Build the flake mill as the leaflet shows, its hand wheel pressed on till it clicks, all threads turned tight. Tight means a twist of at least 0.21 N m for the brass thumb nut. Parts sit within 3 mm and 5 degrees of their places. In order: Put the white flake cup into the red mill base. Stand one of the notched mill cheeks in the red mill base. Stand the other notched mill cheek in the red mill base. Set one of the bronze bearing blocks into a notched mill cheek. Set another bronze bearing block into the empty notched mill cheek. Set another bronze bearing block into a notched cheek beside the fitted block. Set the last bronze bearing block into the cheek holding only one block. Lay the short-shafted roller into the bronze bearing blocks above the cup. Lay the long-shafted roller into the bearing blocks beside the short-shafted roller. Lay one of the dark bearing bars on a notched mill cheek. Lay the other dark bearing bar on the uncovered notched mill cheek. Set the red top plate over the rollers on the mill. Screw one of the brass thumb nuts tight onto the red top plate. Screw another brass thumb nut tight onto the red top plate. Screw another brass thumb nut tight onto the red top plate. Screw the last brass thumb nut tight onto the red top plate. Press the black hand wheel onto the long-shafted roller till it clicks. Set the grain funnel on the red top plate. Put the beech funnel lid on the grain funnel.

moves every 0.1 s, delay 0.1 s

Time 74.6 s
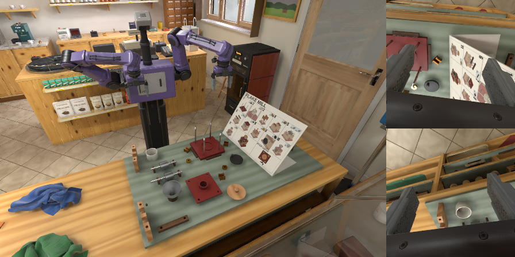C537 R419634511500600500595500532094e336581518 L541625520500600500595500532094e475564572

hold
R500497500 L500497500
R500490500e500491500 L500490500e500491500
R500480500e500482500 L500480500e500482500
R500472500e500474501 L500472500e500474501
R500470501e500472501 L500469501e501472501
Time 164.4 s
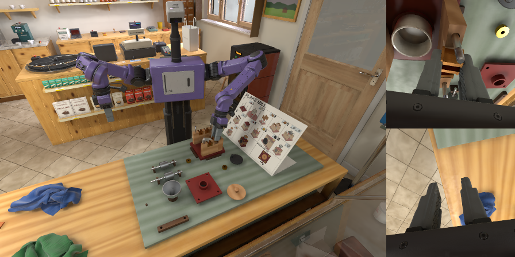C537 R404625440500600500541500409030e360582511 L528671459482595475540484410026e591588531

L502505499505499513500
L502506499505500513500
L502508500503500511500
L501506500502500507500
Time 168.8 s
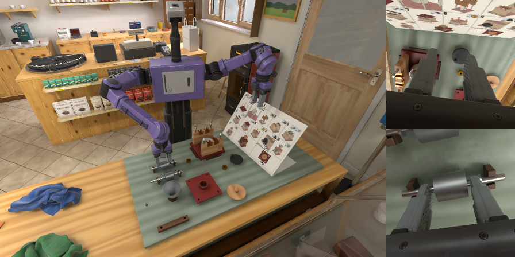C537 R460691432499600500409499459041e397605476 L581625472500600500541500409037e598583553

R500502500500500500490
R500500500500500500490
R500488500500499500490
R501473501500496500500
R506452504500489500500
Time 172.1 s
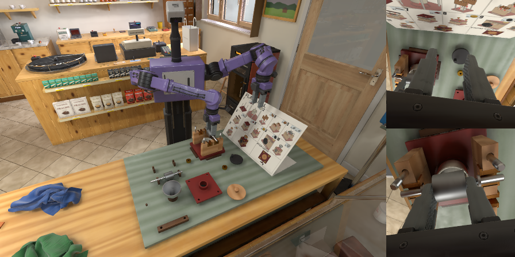C537 R524671472500600500540500409042e443596483 L581626472500600500541500409037e598583553

R500508500
hold
R499500501
hold
hold
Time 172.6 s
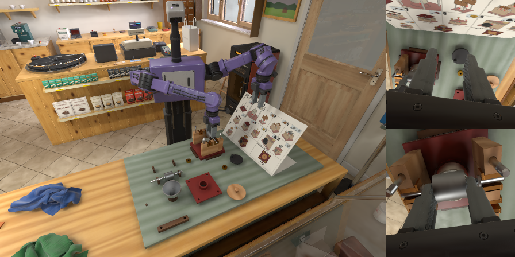C537 R524673472500600500540500409042e443598482 L581625472500600500541500409037e598583553

hold
R499501500500500500510
R499501500500500500505
hold
hold
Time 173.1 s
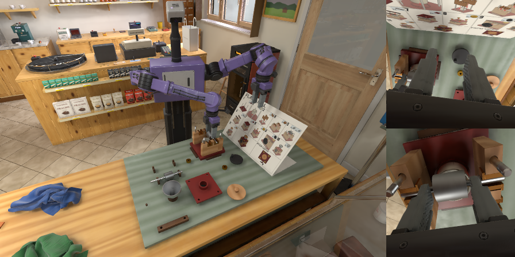C537 R524674472500600500540500409049e443598482 L581625472500600500541500409037e598583553

R500493500500501500500
R500479500500503500500
R495464494500509500500
R486454485500516500500
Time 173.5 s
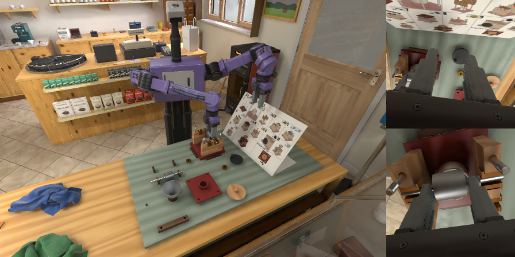C537 R524672472500600500540500408047e443597482 L581626472500600500541500409037e598583553

R473458472500524500511e475476499
R462472461500530500500e468483495
R455489452500533500500e465492492
R452504449501536500500e465501490
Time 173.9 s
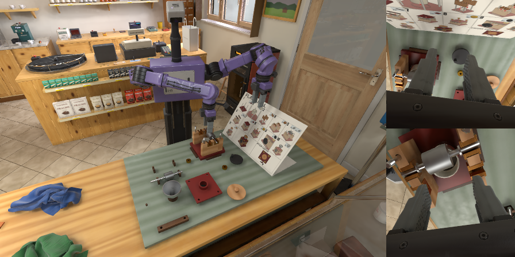C537 R517658465500600499518499402058e436590482 L581626472500600500541500409037e598583553

R452513448501537500500
R452519449500538500500
R453522450500538500500
R453524451500538500500
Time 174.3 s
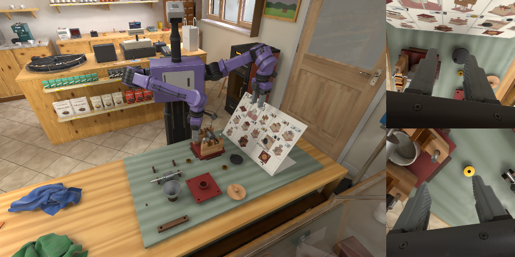C537 R502661448500600500476500403058e425591479 L581626472500600500541500409037e598583553

R453526451500538501500
R454526450500537501500
R454526450500535501500
R454526451499533500500
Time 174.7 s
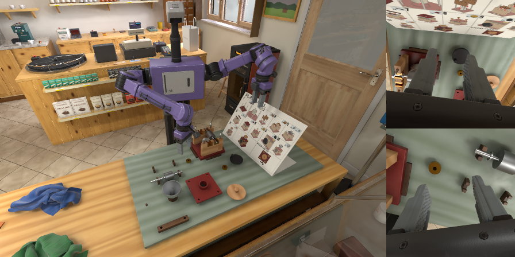C537 R486669432500600500438500422058e417596476 L581625472500600500541500409037e598583553

R457524455499529500500
R463520461499523500500
R473514472500516500500
R485508485
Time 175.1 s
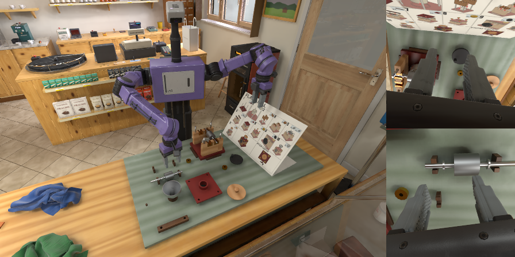C537 R472677417500600500415500448058e414603475 L581625472500600500541500409037e598583553

hold
R499501499
hold
hold
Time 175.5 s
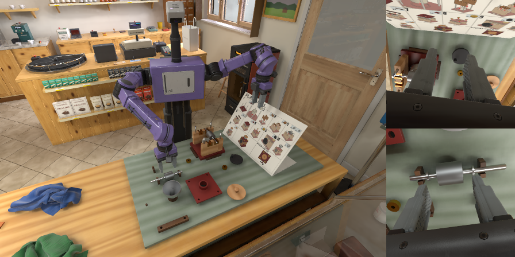C537 R468679413500600501411500454058e414605474 L581625472500600500541500409037e598583553

R500512500499503500500
R501524501499505500500
R501533502499505500500
R500533501500503500500
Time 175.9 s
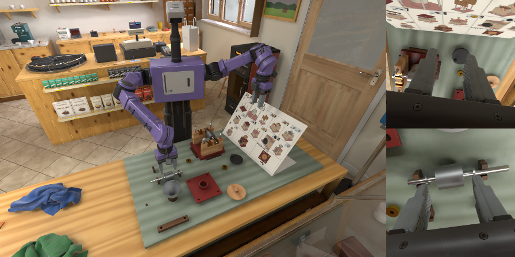C537 R468684413500600500410500457058e414607474 L581625472500600500541500409037e598583553

R500524501
R500515500
hold
R500502501500500500460
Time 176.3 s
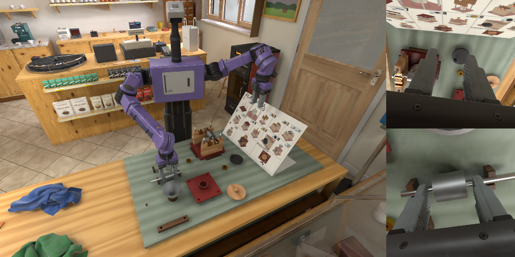C537 R468691413500600500409500459058e415611474 L581625472500600500541500409037e598583553

R500502500500500500460
R500503500500500500460
R500503500500500500490
R500501500500500500490
R500489501500502500490
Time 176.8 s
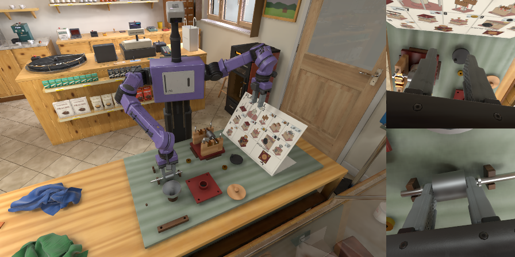C537 R468691413500600500409500459042e415611474 L581625472500600500541500409037e598583553

R502475503500504500500
R511459512500511500500
R521449525500519500500
R531449538500526500500
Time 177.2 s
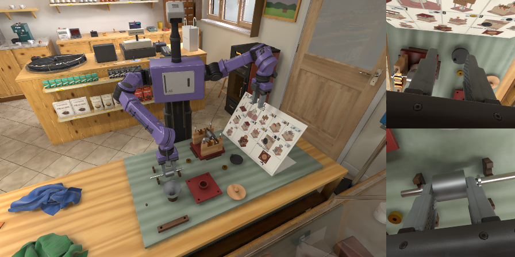C537 R470684415500600500406500465042e414608474 L581626471500600500541500409037e598583553

R537455545500531500500
R540460549500534500500
R541464550501535500500
R541464550501537500500
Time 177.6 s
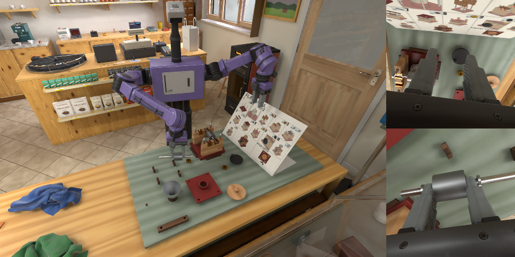C537 R482670429500600499400500499042e414598476 L581626472500600500541500409037e598583553

R541465551501537500500
R541464551500538500500
R541465551500538500500
R541465550500538500500
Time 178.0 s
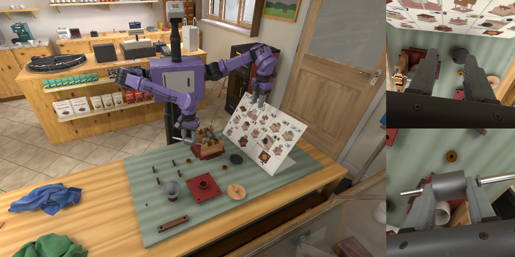C537 R495658445500600500409500540042e419591478 L581626472500600500541500409037e598583553

R541468549500537500500
R539484548500535500500
R536503544500534500500e528497508
R526529533500531500500e523510501
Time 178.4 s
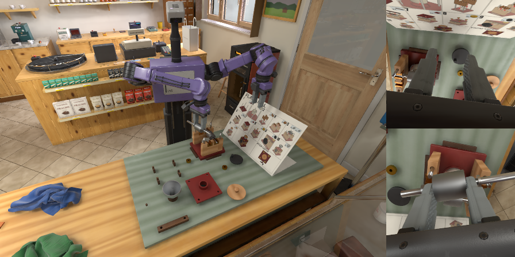C537 R509650461500600500433500574042e427585482 L581625472500600500541500409037e598583553

R516546520501527500500e517519496
R506548509501519500500
R501539503500512500500
R499522500
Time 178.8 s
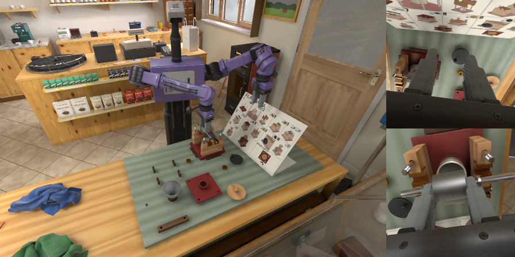C537 R515664468499600500457499590042e434590482 L581626472500600500541500409037e598583553

R499510501
hold
hold
hold
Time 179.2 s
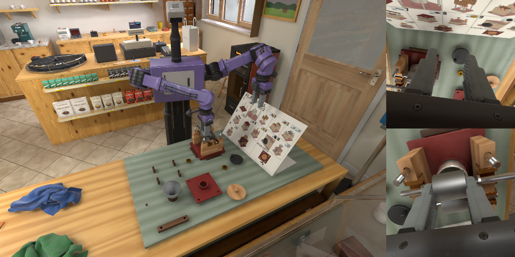C537 R515668468499600500459500591042e434592481 L581625472500600500541500409037e598583553

hold
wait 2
R499497500
hold
hold
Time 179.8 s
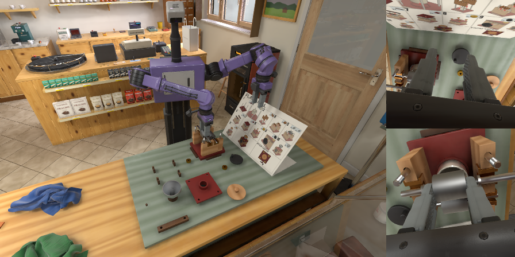C537 R515668468499600500459500591042e434592481 L581626472500600500541500409037e598583553

hold
R500500501500500499500
R500502501500501499500
R500507501
R500510500
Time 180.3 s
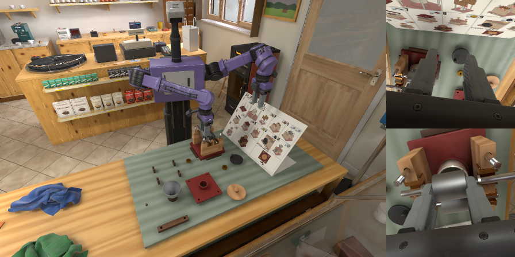C537 R514668468500600500460500591042e434593480 L581626472500600500541500409037e598583553

R500512500
R500511500
R500508501
hold
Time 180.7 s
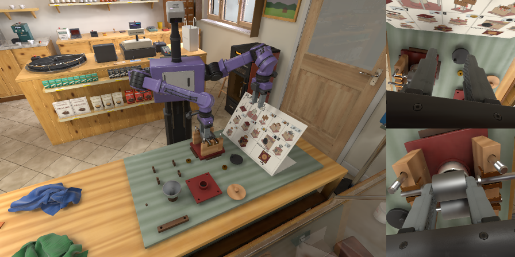C537 R515672468500600500460500592042e434595480 L581626472500600500541500409037e598583553

hold
hold
R499501501500500500510
R499501501500500500505
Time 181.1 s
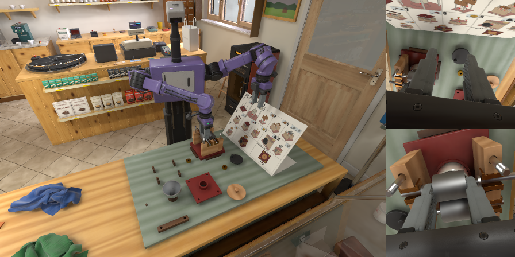C537 R515673468500600500460500592042e435595480 L581626472500600500541500409037e598583553

hold
hold
R500498499
R500487499500499500500
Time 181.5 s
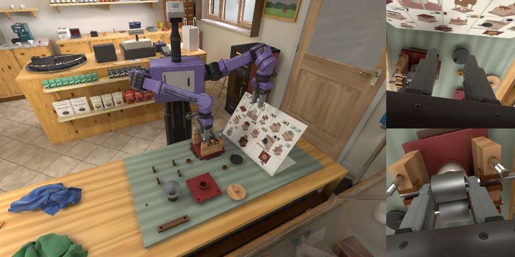C537 R514674468500600500460500592047e434595480 L581625472500600500541500409037e598583553

R497473499500497500500
R484460498500493500500
R468455497500490500489
R451459494500487500500
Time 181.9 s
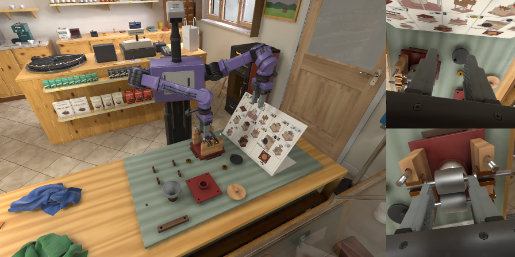C537 R512665468500600500456500590047e433592480 L581626472500600500541500409037e598583553

R441466493500484500500
R434475492501483500500
R432482492501482500500
R430487492501482501500
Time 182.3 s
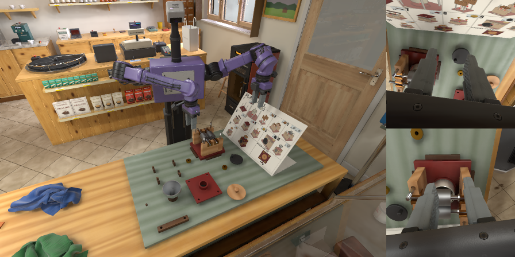C537 R493654465501600500441501581036e415584481 L581625472500600500541500409037e598583553

R429489492500481501500
R429490492500480501500
R429490492500480501500
R429490491500479501500
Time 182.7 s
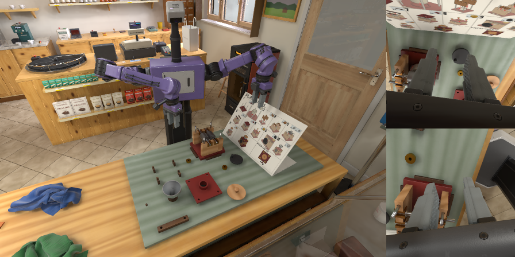C537 R471650463501600500425501567036e393582485 L581626472500600500541500409037e598583553

R429490491500479501500
R429490491500479501500
R429490492501478501500
R429490492501478501500
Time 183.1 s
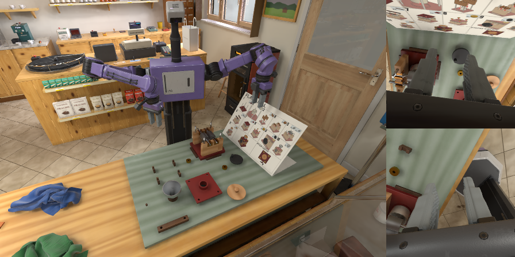C537 R448647460501600500412501547036e374583495 L581625472500600500541500409037e598583553

R429490492500478501500
R429490492500478501500
R429491492500477501500
R429490491500477501500
